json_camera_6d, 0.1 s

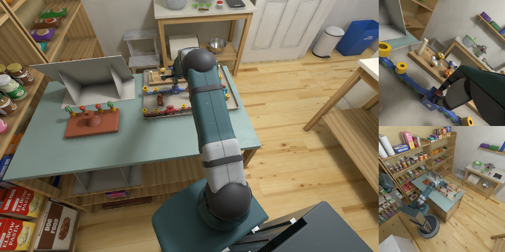R -83 -241 1042, -6 59 81, -15 -81 57, 3, tips 15 34 125, 16 60 125, 6 44 73. Base. Head -29 54. Camera 768, 0 -58 -81
{"arm": {"position": [-0.083, -0.241, 1.042], "rotation": [-0.988, 0.083, -0.134, -0.145, -0.806, 0.574], "gripper": 0.003, "thumb": [0.015, 0.034, 0.125], "index": [0.016, 0.060, 0.125], "middle": [0.006, 0.044, 0.073]}, "base": [0.000, 0.000, 0.000], "head": [-0.500, 0.951]}

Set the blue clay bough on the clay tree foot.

{"arm": {"position": [-0.083, -0.243, 1.039], "rotation": [-0.987, 0.083, -0.136, -0.147, -0.806, 0.574], "gripper": 0.000, "thumb": [0.016, 0.043, 0.122], "index": [0.017, 0.053, 0.123], "middle": [0.006, 0.044, 0.070]}, "base": [0.000, 0.000, 0.000], "head": [-0.498, 0.950]}
